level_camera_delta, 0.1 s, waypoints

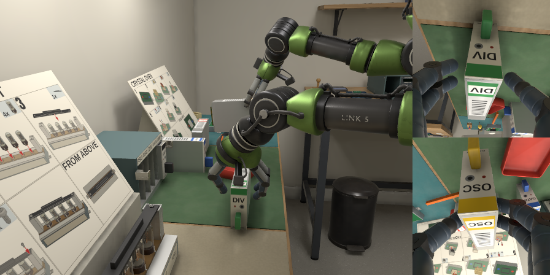R 139 245 1085, -40 91 14, -34 0 -94, 28, tips 0 -24 145, 12 21 146, -12 21 146. L 66 348 699, 8 90 42, -98 0 18, 56, tips 0 37 146, 12 -36 147, -12 -36 147. Base. Camera 1286, -1 31 95, 100 2 0

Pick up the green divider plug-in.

R500498499500500501485t500533484i500471487m500469485 L501509504500500500494t500497500i500504500m500504500 B500500500
